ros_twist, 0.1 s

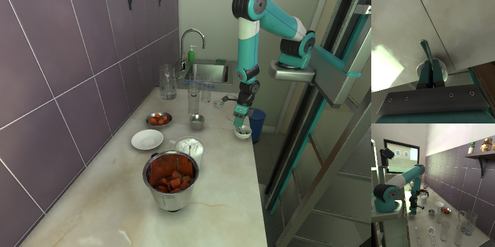R 426 99 61, 10 15 -98, -27 -95 -17, 5. Camera 471 876 568, 23 -79 -57, -96 -27 -1

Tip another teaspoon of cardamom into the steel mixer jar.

twist: {linear: {x: -0.011, y: -0.020, z: -0.001}, angular: {x: 0.02, y: 0.46, z: -0.51}}
gripper: {position: 0.000}
